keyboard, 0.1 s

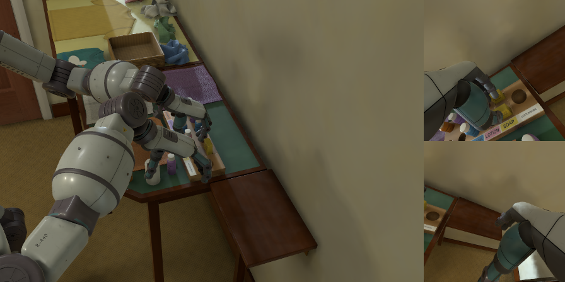R -63 901 846, 0 100 0, 100 0 5, 119, tips 21 -14 152, 30 130 154, 6 130 155. L -30 1025 1123, 4 100 0, -95 4 -31, 31, tips 21 -33 153, 30 -84 154, 6 -84 154. Base. Camera 1134, 2 68 73, 100 -3 0

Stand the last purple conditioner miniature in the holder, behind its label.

L> a7 r3 s7 e1
